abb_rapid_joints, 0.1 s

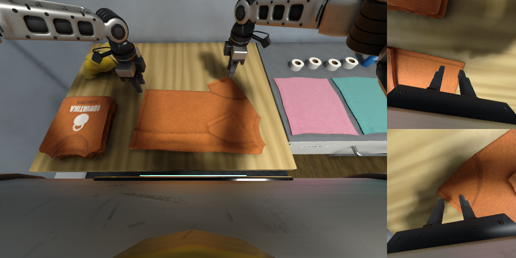R joints 90 19 -113 57 103 -71 -52, 570 -156 923, 0 0 -100, -100 5 0, 36. L joints 95 37 -117 87 96 -66 -46, 491 209 921, 0 0 -100, 100 -5 0, 34. Torso joints 478. Base. Head 0 64. Camera 102 0 1329, 44 0 -90, 0 -100 0
T_ROB_R: MoveAbsJ [89.9,18.6,-113.3,56.6,103.5,-70.7,-51.5], vmax, fine, tool0;
T_ROB_R: g_MoveTo 36.4;
T_ROB_L: MoveAbsJ [95.3,37.3,-117.5,86.7,96.0,-66.2,-45.9], vmax, fine, tool0;
T_ROB_L: g_MoveTo 33.8;
Set_torso [477.6];
Set_base [0.0,0.0,0.0];
Set_head [-0.1,64.1];

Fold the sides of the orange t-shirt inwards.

T_ROB_R: MoveAbsJ [88.3,17.5,-113.0,53.8,103.3,-70.3,-53.0], vmax, fine, tool0;
T_ROB_R: g_MoveTo 33.4;
T_ROB_L: MoveAbsJ [93.7,36.2,-117.3,84.7,95.8,-65.4,-46.4], vmax, fine, tool0;
T_ROB_L: g_MoveTo 30.8;
